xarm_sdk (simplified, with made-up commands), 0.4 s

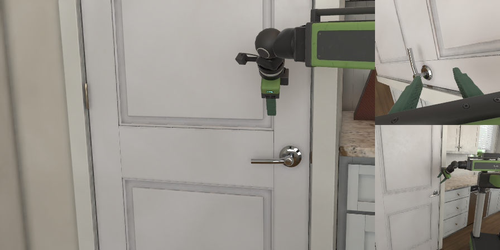R 52 -673 1078, -46 -58 -67, -45 -50 74, 63. Camera 907 470 1305, -44 -87 -20, -89 46 -3
arm.set_servo_cartesian([52.3, -673.1, 1078.2, 132.0, -1.7, -40.1])
arm.set_gripper_position(488)

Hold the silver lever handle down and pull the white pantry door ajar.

arm.set_servo_cartesian([52.0, -673.1, 1054.7, 132.1, -1.7, -40.1])
